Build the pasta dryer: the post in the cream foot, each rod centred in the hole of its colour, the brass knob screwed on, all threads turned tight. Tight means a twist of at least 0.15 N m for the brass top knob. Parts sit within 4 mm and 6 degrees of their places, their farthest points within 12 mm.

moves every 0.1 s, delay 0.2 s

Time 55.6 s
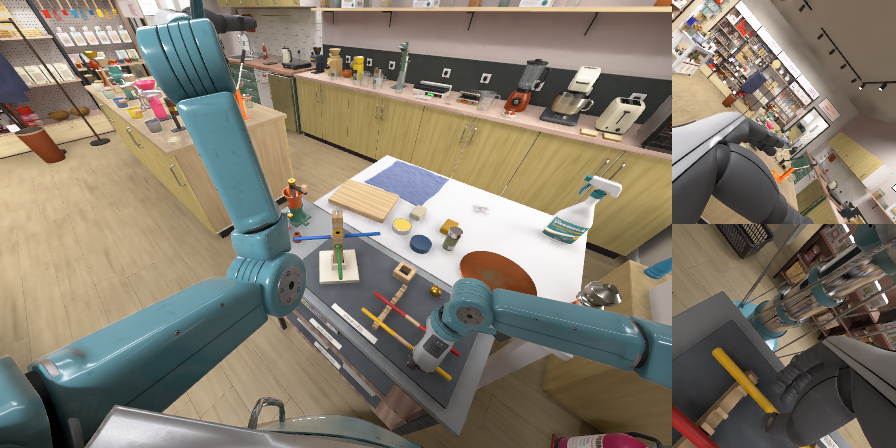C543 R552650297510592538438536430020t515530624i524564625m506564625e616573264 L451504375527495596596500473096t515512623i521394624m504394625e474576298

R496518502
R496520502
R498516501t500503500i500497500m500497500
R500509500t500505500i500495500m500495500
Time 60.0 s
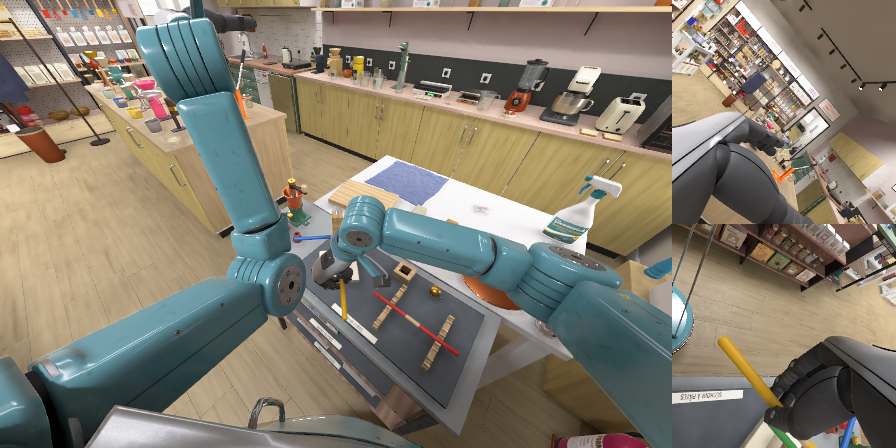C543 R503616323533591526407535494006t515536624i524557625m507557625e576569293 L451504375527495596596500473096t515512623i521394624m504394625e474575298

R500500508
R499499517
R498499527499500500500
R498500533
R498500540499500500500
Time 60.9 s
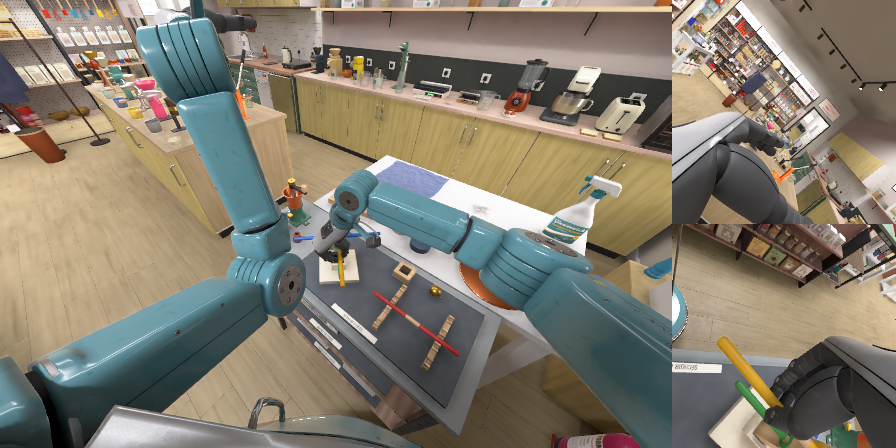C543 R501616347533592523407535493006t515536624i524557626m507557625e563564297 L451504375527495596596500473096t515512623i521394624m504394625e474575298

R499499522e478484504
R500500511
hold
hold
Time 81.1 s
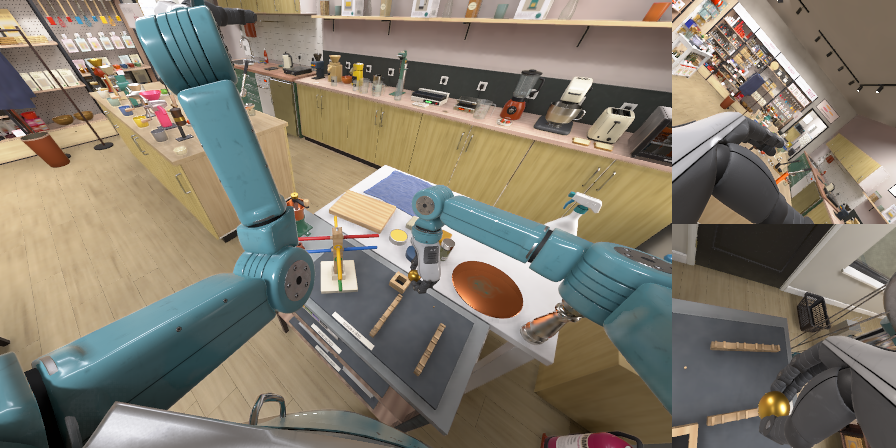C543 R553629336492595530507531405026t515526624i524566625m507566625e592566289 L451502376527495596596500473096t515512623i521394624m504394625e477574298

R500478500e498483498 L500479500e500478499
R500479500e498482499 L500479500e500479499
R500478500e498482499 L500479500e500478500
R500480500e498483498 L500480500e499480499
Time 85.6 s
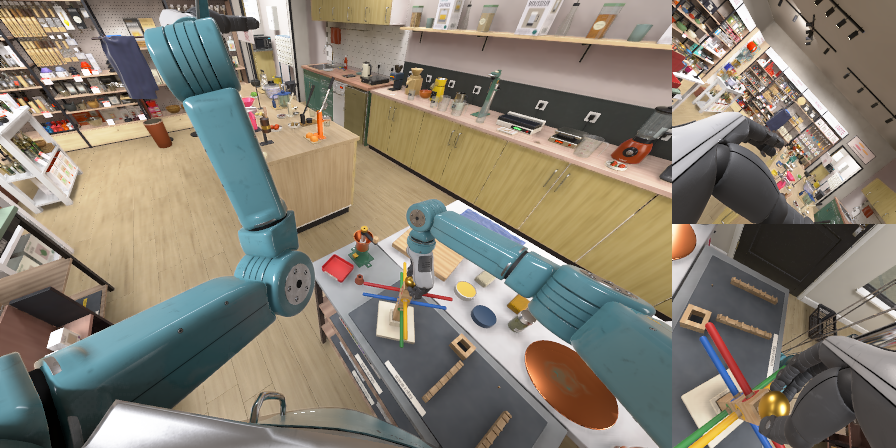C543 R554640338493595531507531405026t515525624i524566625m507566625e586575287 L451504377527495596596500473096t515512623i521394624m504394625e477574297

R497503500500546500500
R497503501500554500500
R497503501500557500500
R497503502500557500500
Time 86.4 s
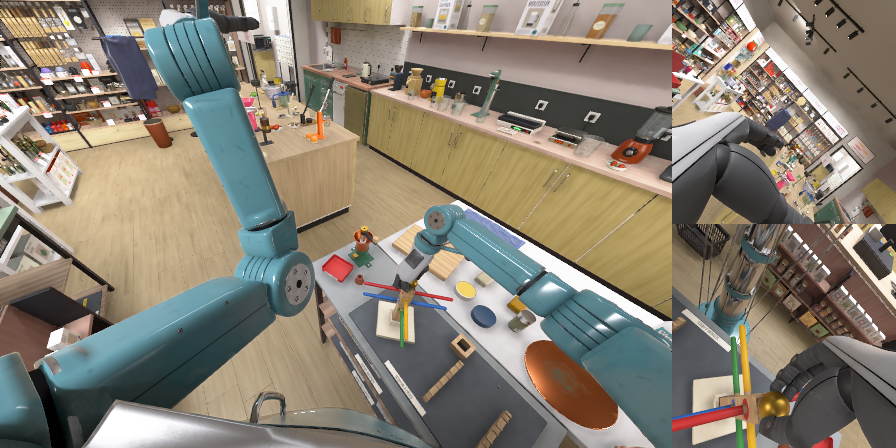C543 R553640338528595515410532470026t515525624i525566625m507566625e593583279 L451504377527495596596500473096t515512623i521394624m504394625e477574297

R501503504500557500500
R502503503500557500500
R502503503500558500500
R503503503500558500500
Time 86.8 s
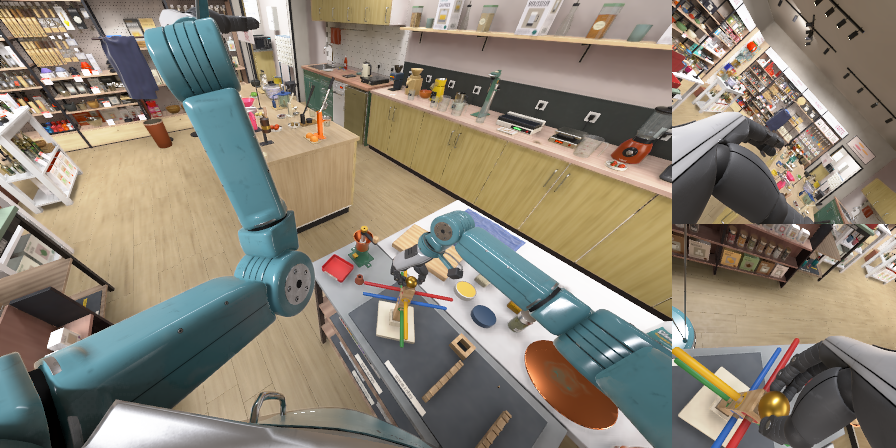C543 R553640339530595490416531544026t515525624i525566625m507566625e595587273 L451504377527495596596500473096t515512623i521394624m504394625e477574297

R503503502501557500500
R503503502501557500500
R504503501500557500500t505531488
R504503500500558500500
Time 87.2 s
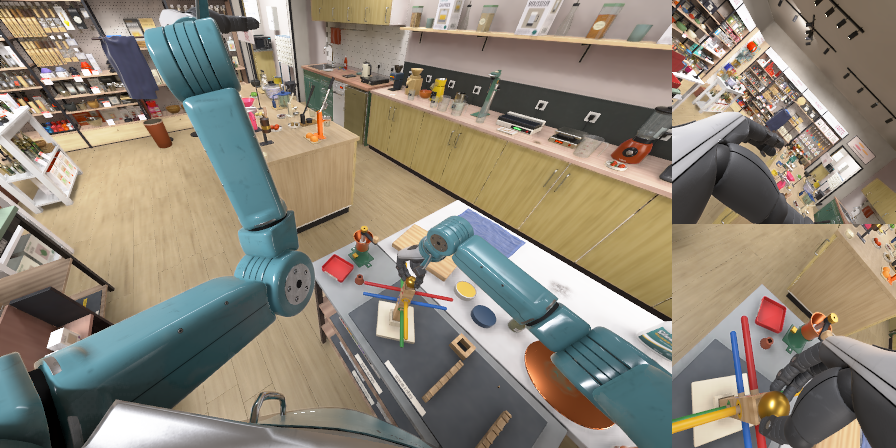C543 R554640340514595472474531592026t515525624i524566625m507566625e592592270 L451504377527495596596500473096t515512623i521394624m504394625e477574297

R504503499500558500500
R504503498500558500500
R504503497500557499500
R503503497499550499500e480502507
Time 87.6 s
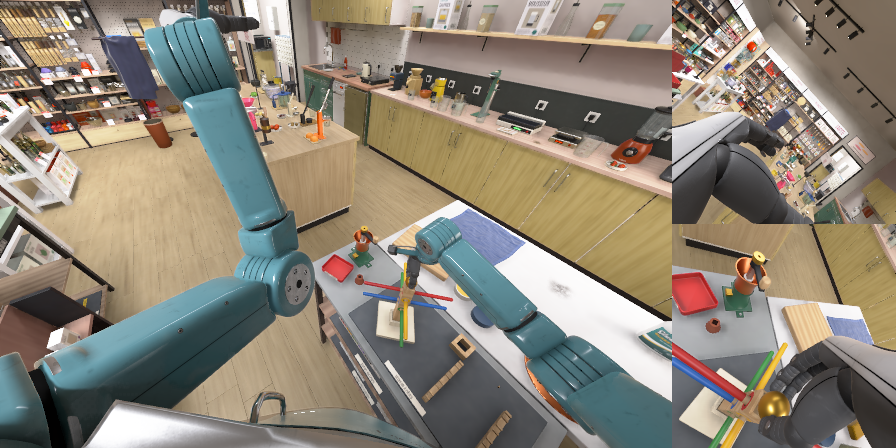C543 R554640340488595471548531582026t516525624i524566625m507566625e583597270 L451504377527495596596500473096t515512623i521394624m504394625e477574297

R502502497499539500500t504530489i498485495e491496509
R501502498500525500500t502515496i499493498m499493497
R500502499500512500500t499500500i499500500m500500501e499497503
Rt500499500i499501500m500501500
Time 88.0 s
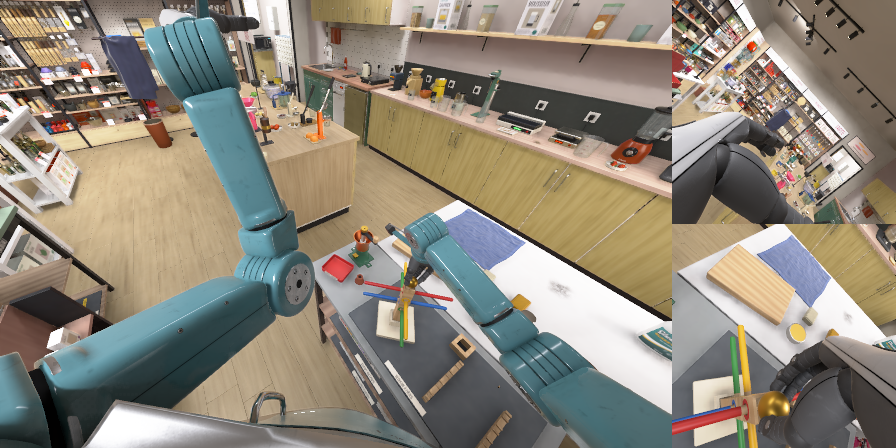C543 R555640339473595483588531537026t516525624i525565625m507566625e578597273 L451504377527495596596500473096t515512623i521394624m504394625e477574297

R500502500t500499500i500502500m500502500
R500501500500493500500t501499500i500503500m500503500
R500500501500482500500t501498500i500504500m500504500
R499499502500467500500t500493500i500509500m500509500
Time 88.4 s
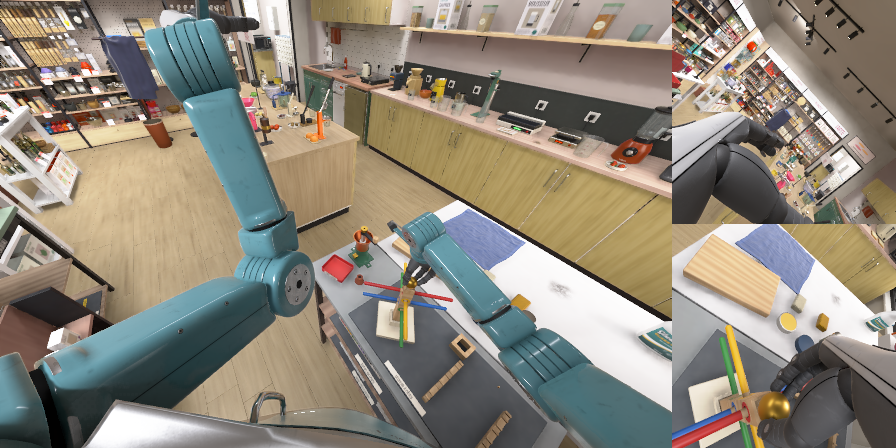C543 R555641339473595485589531532031t515522624i524567625m507568625e578596273 L451504377527495596596500473096t515512623i521394624m504394625e477574297

R498499503500454500500t499494500m500507500
R497499502500446500500t499497500
R496499501500444500500i499502500
R496500501500444500500
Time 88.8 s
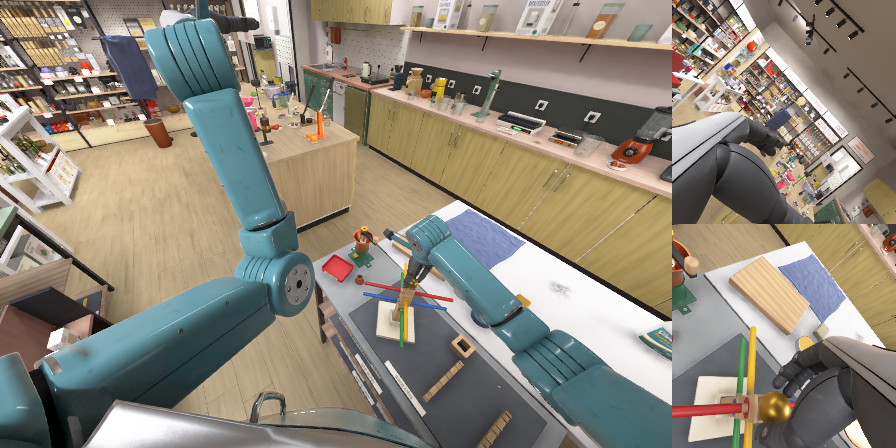C543 R555640339484595473561531573044t516517625i525576626m507576625e586594271 L451504377527495596596500473096t515512623i521394624m504394625e477574297

R496500500500444500500e521487501
R496500499500444500500
R497500498499444501500
R497500498499444501500
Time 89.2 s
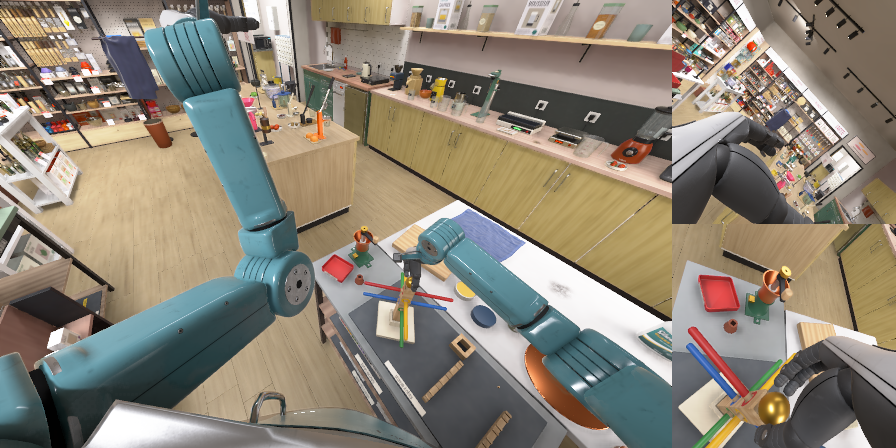C543 R554640339509595470490531595045t515517625i524577626m507576625e595589271 L451504377527495596596500473096t515512623i521394624m504394625e477574297

R498499498500444500500
R498500497500443500500
R499500496500443500500
R499500496500443500500
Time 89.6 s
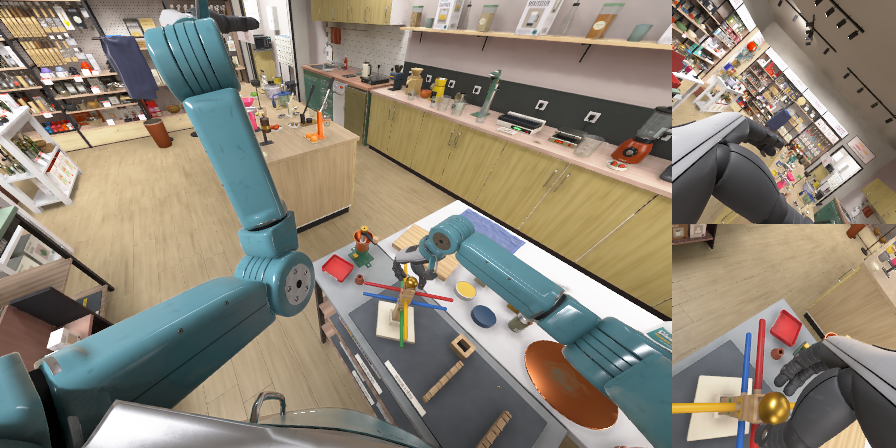C543 R553640339528595485425531558045t515517625i524577626m507576625e597584274 L451504377527495596596500473096t515512623i521394624m504394625e477574297

R500500496500443500500
R501500496500443500500
R502500496499444500500
R503500496499444500500
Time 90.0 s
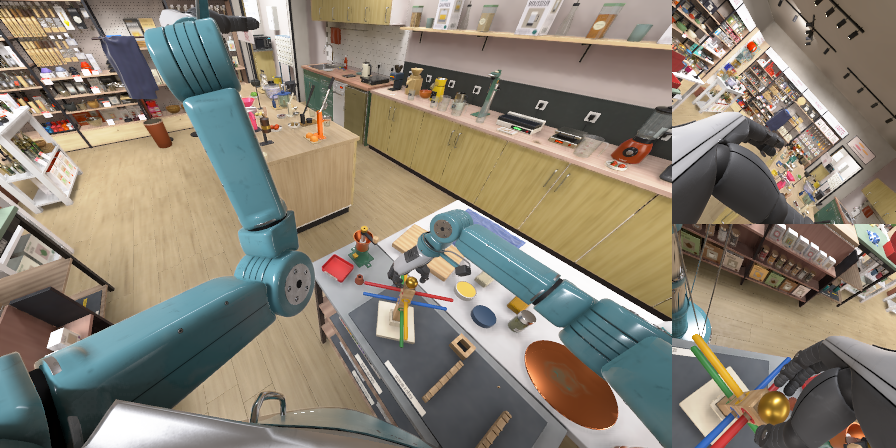C543 R553640338531595507405531495045t515517625i524577626m507576625e595581278 L451504377527495596596500473096t515512623i521394624m504394625e477574297

R503500498500443500500
R503500499500443500500
R504500499500444500500t500501500i500499500
R504500499500451500500t500506500i500495500m500495500
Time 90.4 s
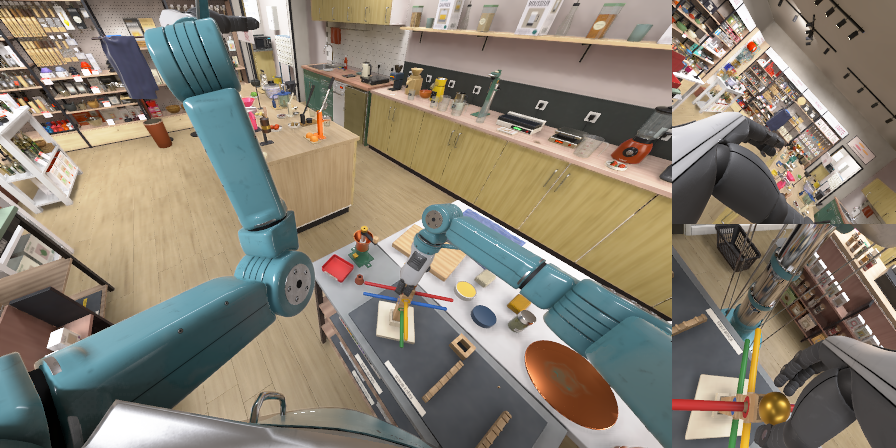C543 R554640338514595528446531422045t515517625i524577626m507576625e589577285 L451504377527495596596500473096t515512623i521394624m504394625e477574297

R503500500500461500500
R502500500500476500500t500505500i500495500m500495500
R500500500500490500500t500505500i500495500m500495500
R500500500i500495500m500495500
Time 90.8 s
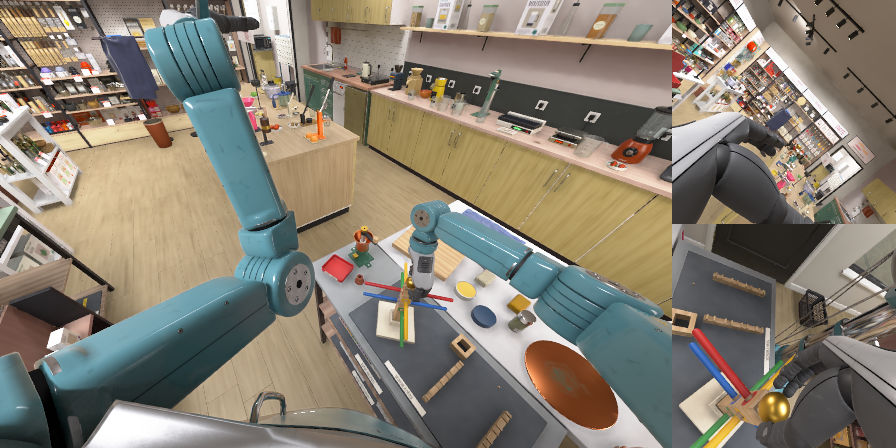C543 R554640337495595531499531405037t515521625i524573626m507573625e587575287 L451504377527495596596500473096t515512623i521394624m504394625e477574297

Rt500499500i500495500m500495500
Ri500497500m499500500
Rt501513497i500495498m499495498
Rt502527492i499490497m499491496
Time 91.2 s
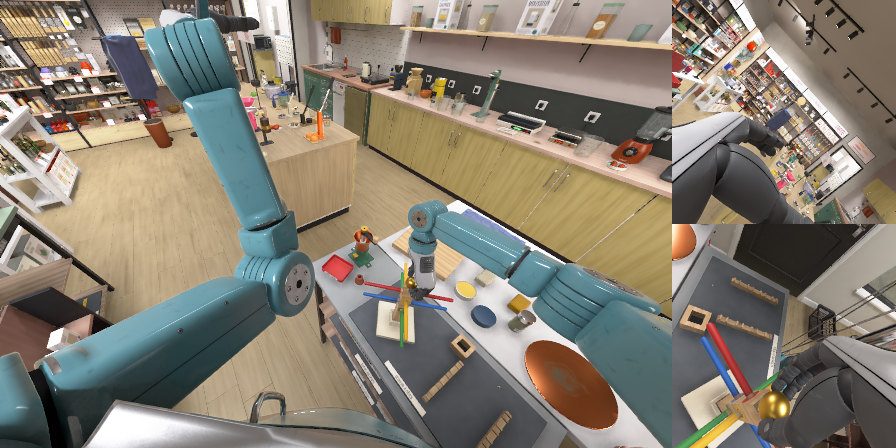C543 R554640337493595530507531405031t515522625i524567626m507568625e587574287 L451504377527495596596500473096t515512623i521394624m504394625e477574297

R500500500500503500500i499491497m500490496
R499500500500512500500t502522494
R498500500500524500500i498489497
R497500500500538500500t502522493m500490496e506503496
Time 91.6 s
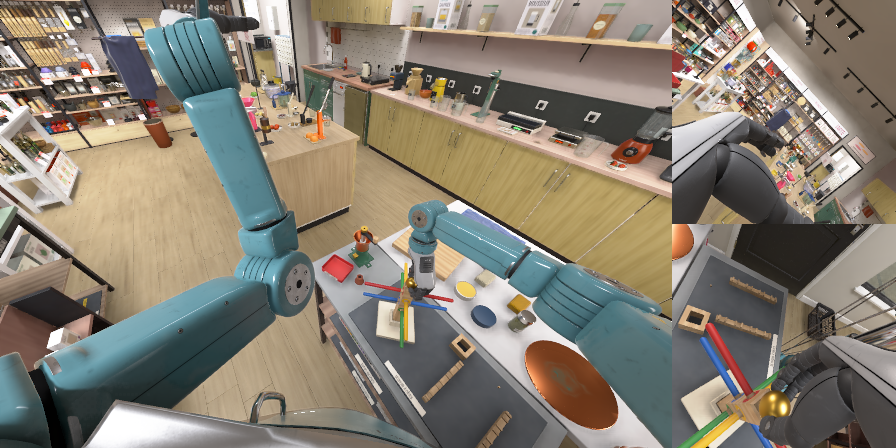C543 R554640337495595531501531405026t515526624i524567625m506567625e587575287 L451504377527495596596500473096t515512623i521394624m504394625e477574297

R496501501500549500500t502523493m499489496
R496501501500554500500t502524493
R496500502500556500500t502524492i498488497
R497500503500556500500t503527490i498487496m500488495
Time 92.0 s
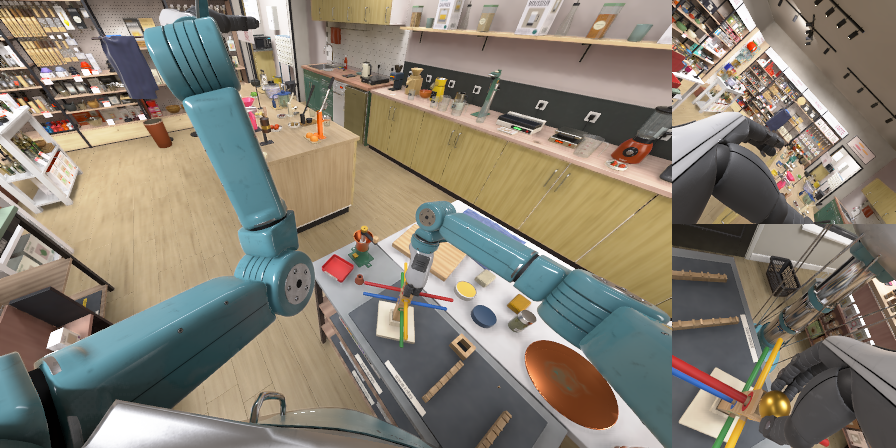C543 R554640338514595528444531423026t515526624i524567625m506567625e590577284 L451504377527495596596500473096t515512623i521394624m504394625e477574297

R497501503501556500500t503530489i498485496m500486495
R498500504501555500500i498485495
R499500504500555500500
R500501504500555500500
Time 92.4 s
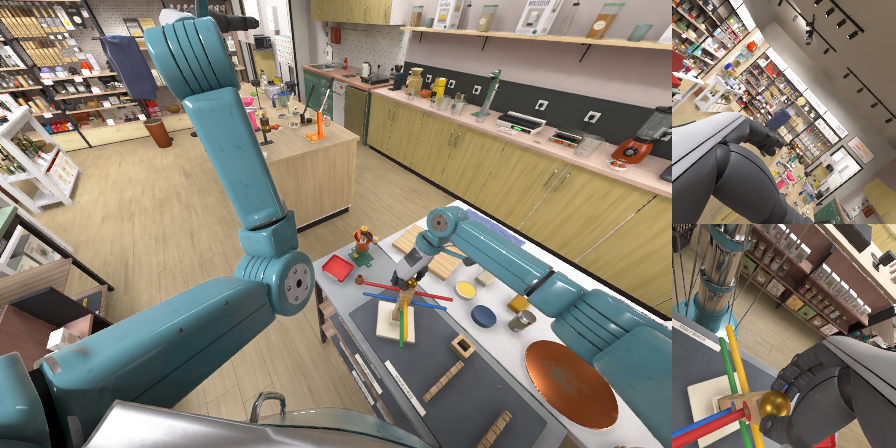C543 R553640338530595510406532487026t515526624i524567625m506567625e595581279 L451504377527495596596500473096t515512623i521394624m504394625e477574297

R500501504500556500500
R501501504500556500500
R502501504500556500500
R503501503501555500500e499508493
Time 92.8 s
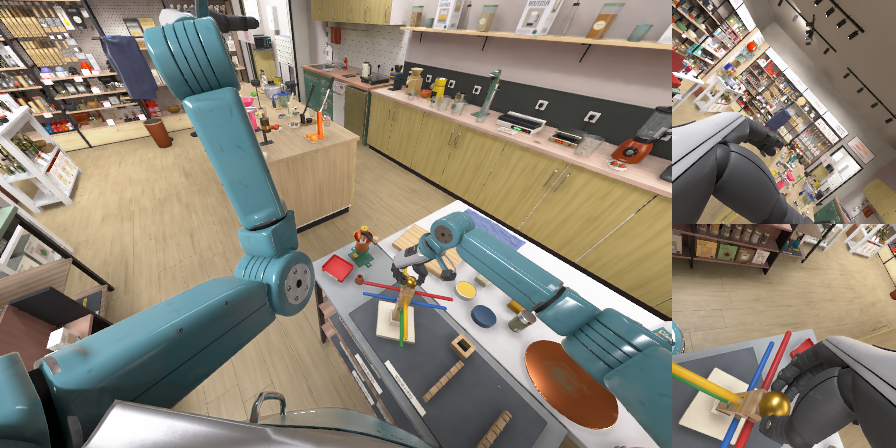C543 R553640339528595485425532558026t515526624i524567625m506567625e597585274 L451504377527495596596500473096t515512623i521394624m504394625e477574297

R504501502501555500500
R504501501500556500500
R504501501500556500500
R504501500500556500500
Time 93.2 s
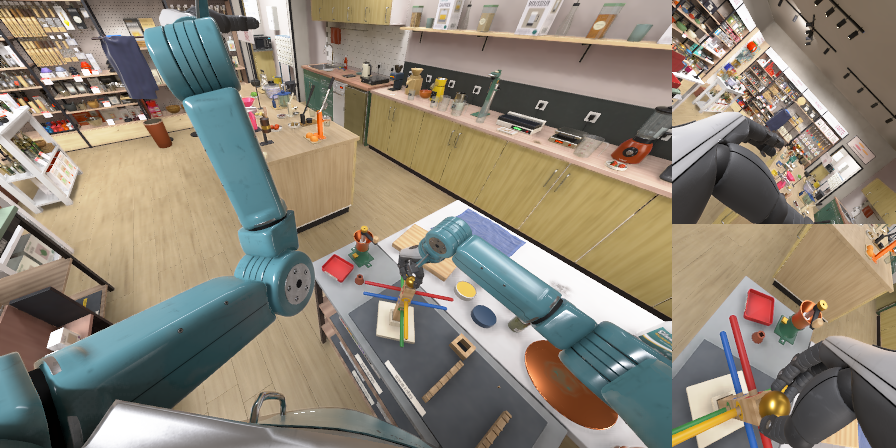C543 R554640339509595470488531594026t515526624i524567625m506567625e595589272 L451504377527495596596500473096t515512623i521394624m504394625e477574297

R503501499500553500500
R503501499500543500500
R502501499500531500500t502521493i499490497m500490496
R501500499500517500500t501506499i500497499m500497499
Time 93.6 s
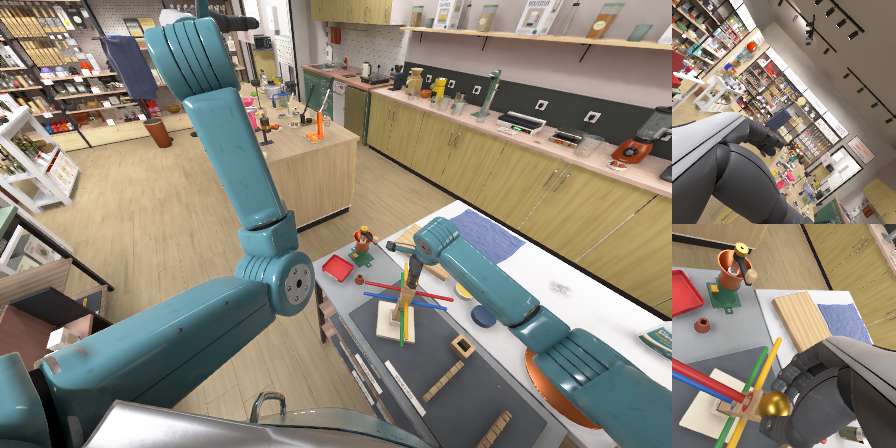C543 R555640339487595472554531579026t515526624i524567625m506567625e587594272 L451504377527495596596500473096t515512623i521394624m504394625e477574297

Rt500499500i500501500m500501500
Rt500499500i499502500m500501500
R499501501500497500500t500499500i499502500m500502500
R499501501500488500500t500498500i500502500m500502500
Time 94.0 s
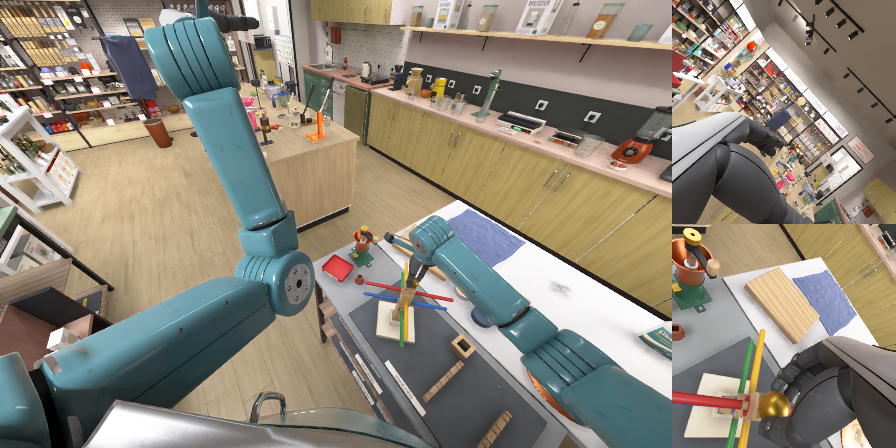C543 R555640339483595474565531570030t515524624i524568625m506568625e585594272 L451504377527495596596500473096t515512623i521394624m504394625e477574297

R499500501500476500500t500494500i500506500m500507500
R498500501500461500500t500492500i500507500m500509500
R496500501500450500500t500495500m500506500e521488500
R496500500500445500500
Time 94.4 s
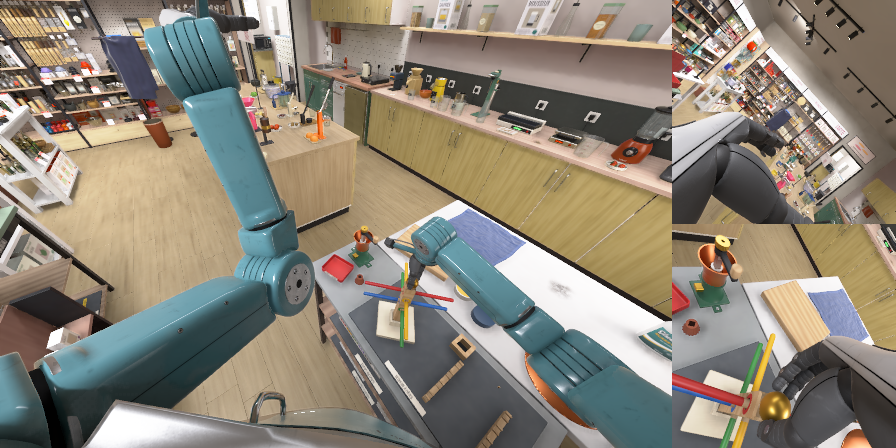C543 R555640339492595470539531587040t515519624i524573625m506574625e589593271 L451504377527495596596500473096t515512623i521394624m504394625e477574297

R496499499500445500500m501500500
R496499499500445500500
R496500498500445500500t500501500
R497501497499445500500
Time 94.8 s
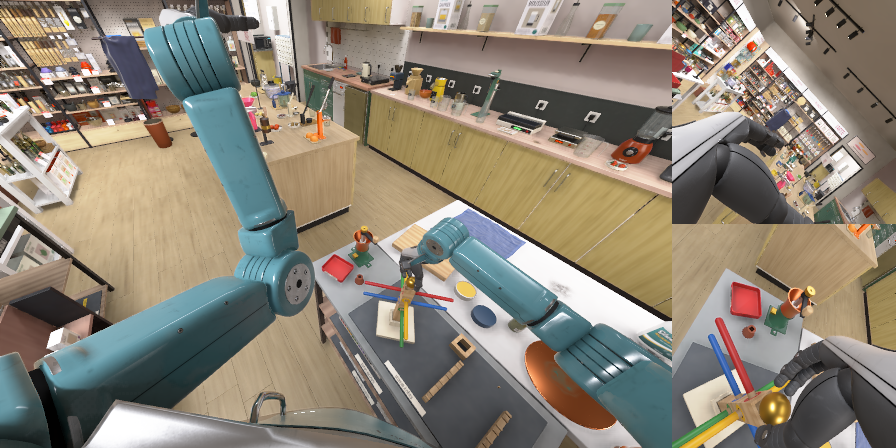C543 R554640339516595473467531589045t515517624i524576625m506577625e596588272 L451504377527495596596500473096t515512623i521394624m504394625e477574297

R498500497499445501500
R499500496500444501500
R499500496500444500500
R500499496500444500500
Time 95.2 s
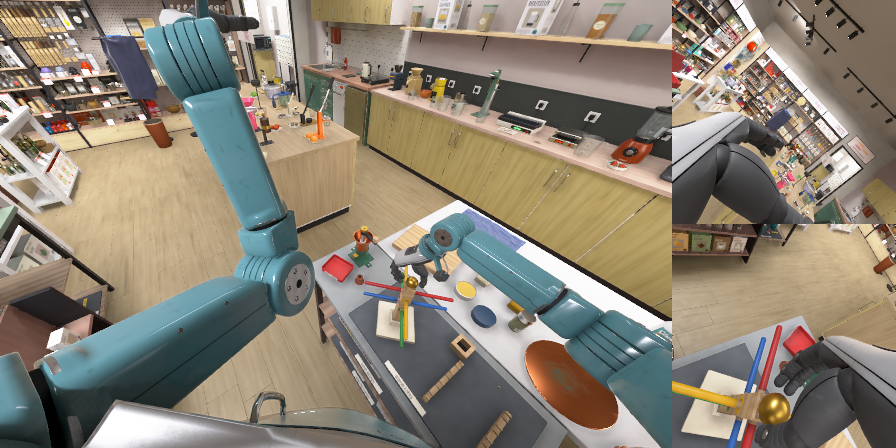C543 R553640339530595492413531539044t515517624i524576625m507577625e597583275 L451504377527495596596500473096t515512623i521394624m504394625e477574297

R500500496500444500500
R502500496500445500500
R502500497500445500500
R503500498500444500500
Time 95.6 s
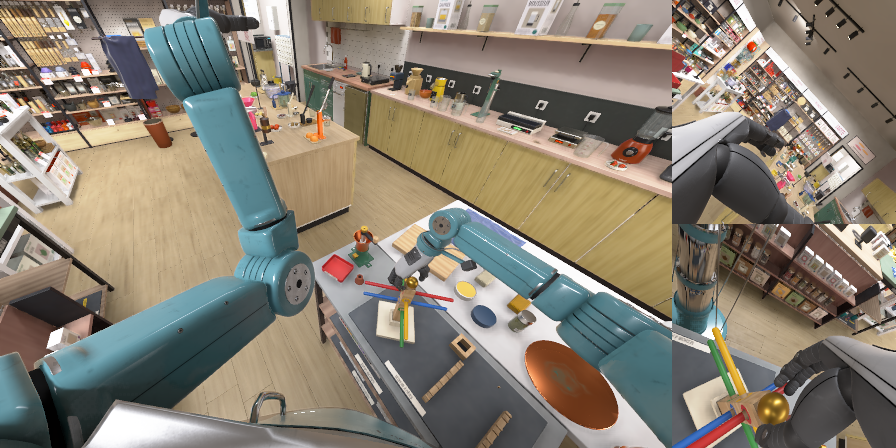C543 R553640338528595514409531474044t515517624i524576625m507577625e595580279 L451504377527495596596500473096t515512623i521394624m504394625e477574297

R503500498500444500500
R504500498500444500500
R504500499500447500500t500503500i500497500m500497500
R503500500500457499500t500505500i500495500m500495500
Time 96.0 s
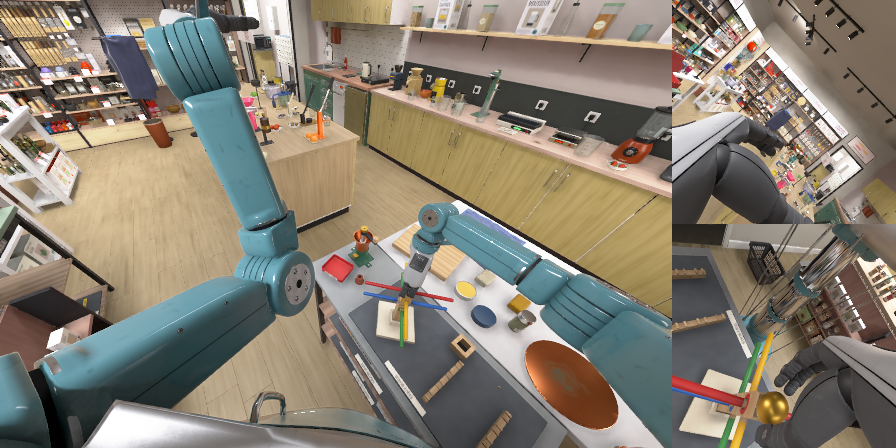C543 R554640338507595531463531412044t515517624i524576625m507577625e589576285 L451504377527495596596500473096t515512623i521394624m504394625e477574297

R502500500500469499500t500505500
R501500500500484500500t500505500i500496500m500495500
R500500500t500504500i500496500m500495500
Rt500504500i500496500m500495500
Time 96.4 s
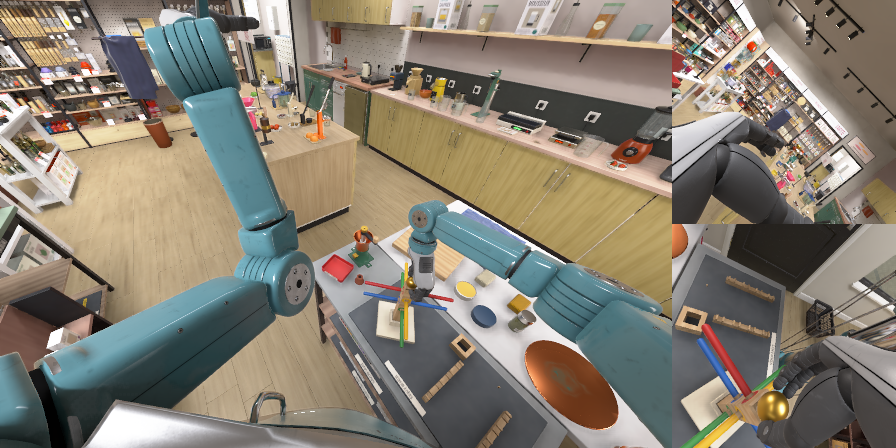C543 R554640337493595530507531405034t515522625i524571625m507572625e587574287 L451504377527495596596500473096t515512623i521394624m504394625e477574297

Rt500499500i500496500m500495500
Ri500501500m500495500
Rt501508498i500497499m500497499
Rt502522494i499492498m499494497
R500500501500507500500
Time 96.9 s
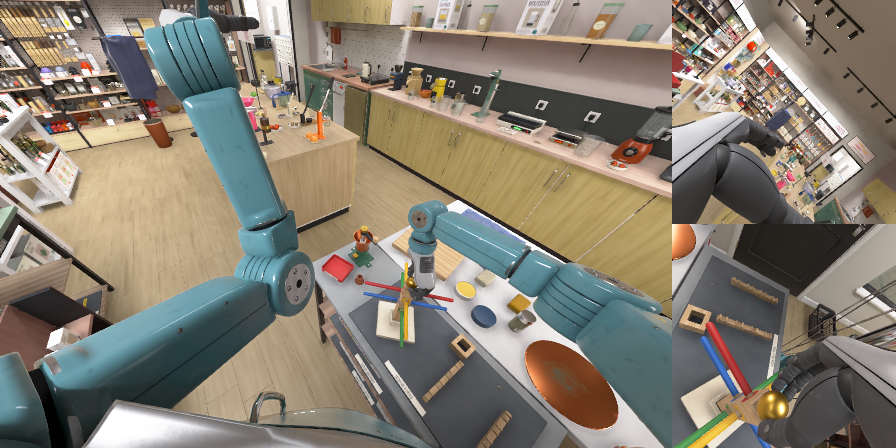C543 R554640337493595530507531405031t515522625i524569625m507566626e587574287 L451504377527495596596500473096t515512623i521394624m504394625e477574297

R499500500500519500500t501516496i499493499e503499499
R497500500500534500500t502518496i499491498m500493498
R496500500500548500500t502521494i499489497m500491497
R496501501500557500500
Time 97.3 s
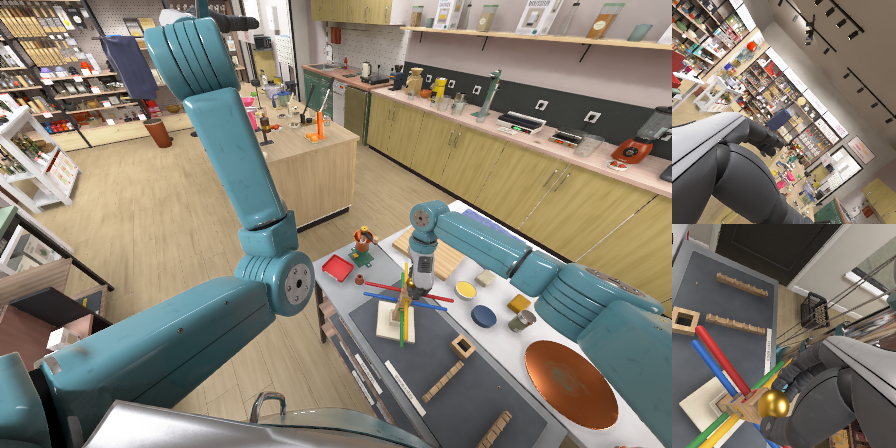C543 R554640338498595531490531405027t515526624i524568625m506566625e587574287 L451504377527495596596500473096t515512623i521394624m504394625e477574297

R496501502500560500500t502522494i498488497m500490497
R497501503500560500500t503523493
R497501503500560500500t503526491i498486496m500489496
R498501504500560500500t504530490i498485496m499488495
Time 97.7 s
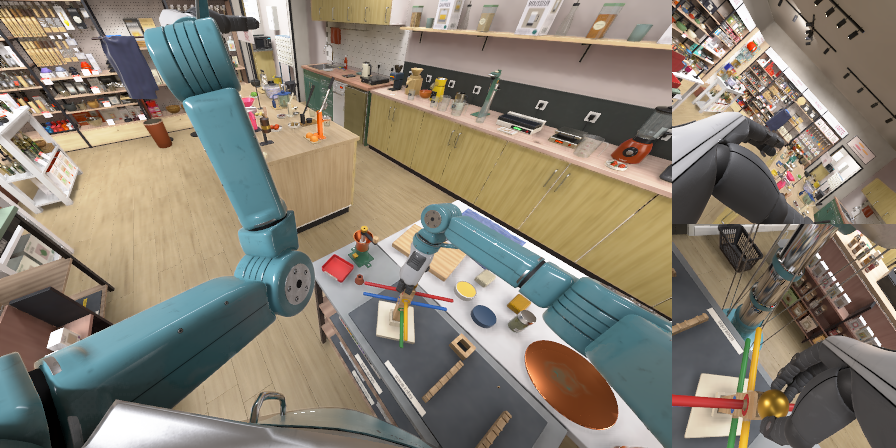C543 R553640338524595521419531450026t515526624i524567625m506566625e592579282 L451504377527495596596500473096t515512623i521394624m504394625e477574297

R499501504500560500500t504531489i497484495m499487495
R500501504501560500500e512507486
R501501504501560500500
R502501504500560500500
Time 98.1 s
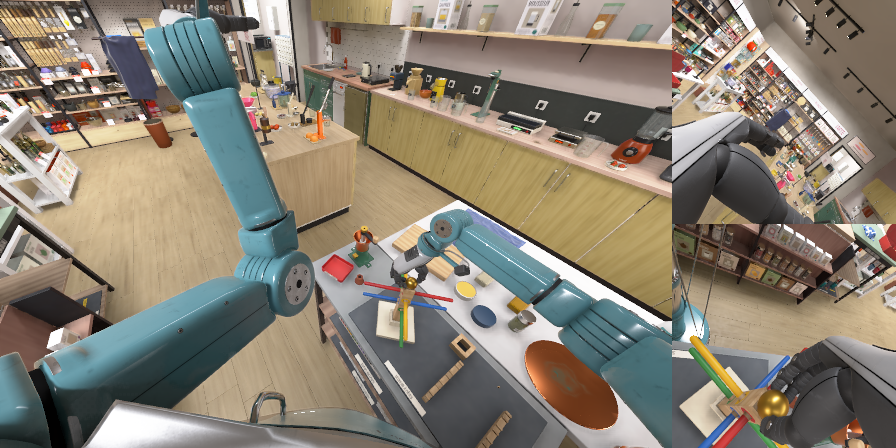C543 R553640339531595496409531528025t514526624i524567625m506565625e597583276 L451504377527495596596500473096t515512623i521394624m504394625e477574297

R502501504500560500500
R503501503500560500500
R503501502501560500500
R504501501500561500500
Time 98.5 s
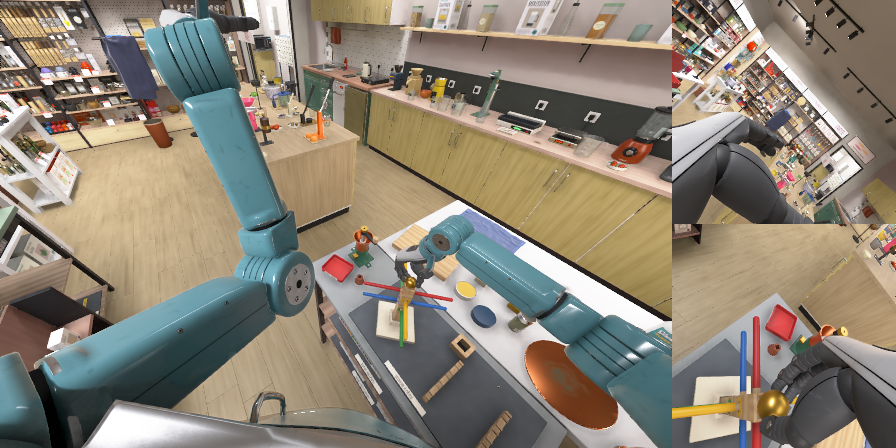C543 R554640339517595473462531587025t515526624i523567625m505565625e597587272 L451504377527495596596500473096t515512623i521394624m504394625e477574297

R505501501500561500500
R504501500500553499500
R503501499500541499500t504529489i498485495m500488495
R502501499500526499500t502515496i499493498m500494498
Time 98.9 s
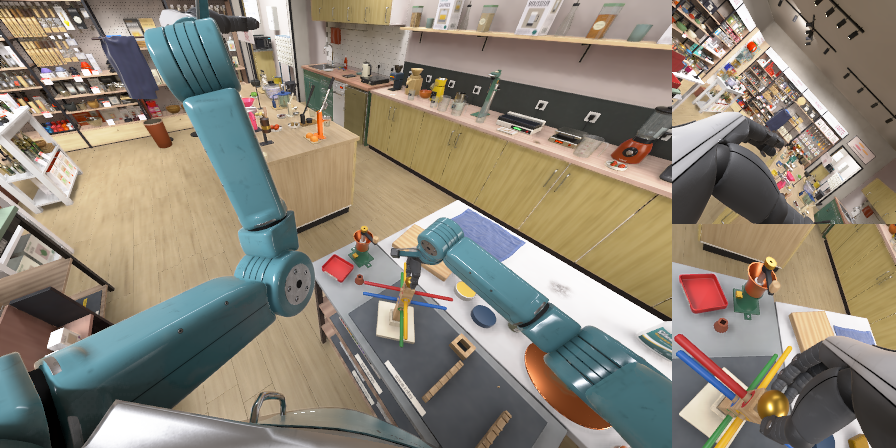C543 R555640340492595470538531587025t514526624i523567625m505565625e590592272 L451504377527495596596500473096t515512623i521394624m504394625e477574297

R501501500500512499500t500499500i500500501m500499500
R500501500t500499500i500501500m500501500
R499501500499499500500t500499500i500502500m500502500
R499501500499491500500t500499500i500502500m500503500
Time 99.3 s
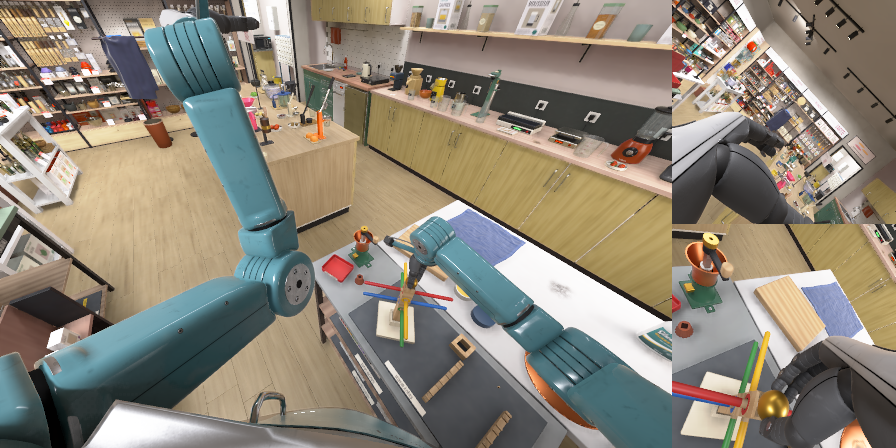C543 R555640340486595473558530576029t514524625i523568626m505566625e587593272 L451504377527495596596500473096t515512623i521394624m504394625e477574297

R498500500500480500500t500498500i500503500m500504500
R497500501500466500500t501492500i500508500m500510500
R496500501500452501500i500506500m501508500
R496500500500443501500t501496500m501505500e521486500
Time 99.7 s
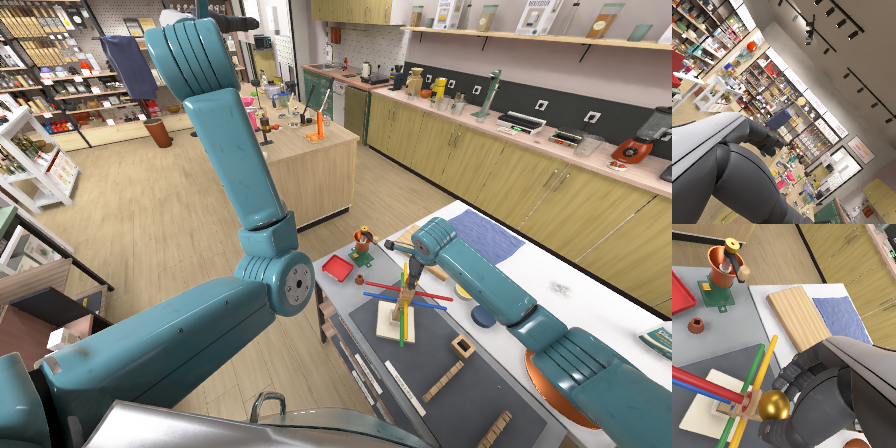C543 R555641339492595470543531585033t514522624i524571626m505570625e588593272 L451504377527495596596500473096t515512623i521394624m504394625e477574297

R496500499500440500500
R497500498500440500500
R496500497499440501500
R497499497500440501500
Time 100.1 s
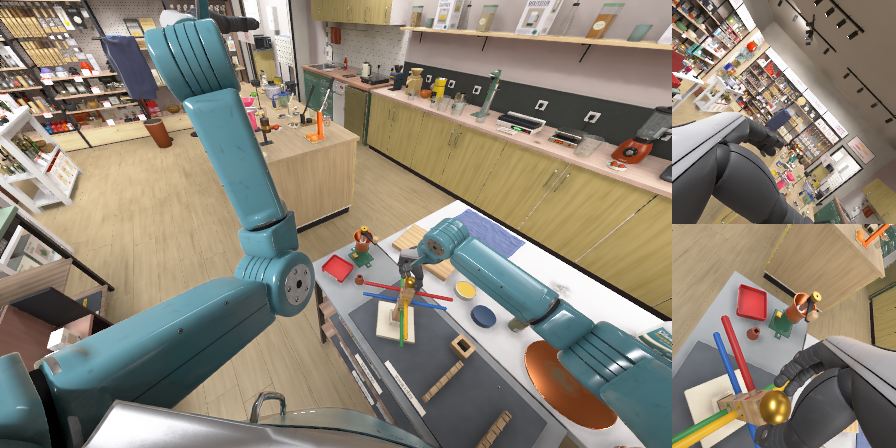C543 R554641339519595474459531586044t515517624i524576626m506576625e597587272 L451504377527495596596500473096t515512623i521394624m504394625e477574297

R498499497500440500500
R500500496500440500500
R500500496500440500500
R500500496500440500500
